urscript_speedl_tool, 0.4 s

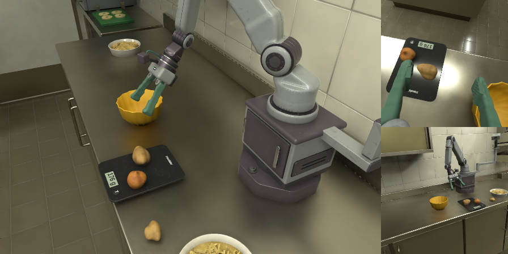R -142 465 762, -55 75 -37, -44 12 89, 100. Camera 643, 0 58 81, 100 0 0

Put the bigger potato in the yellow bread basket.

speedl(in_tool([-0.080, -0.074, 0.123, 0.06, 0.30, -0.38]), a=5)
rq_move(0)
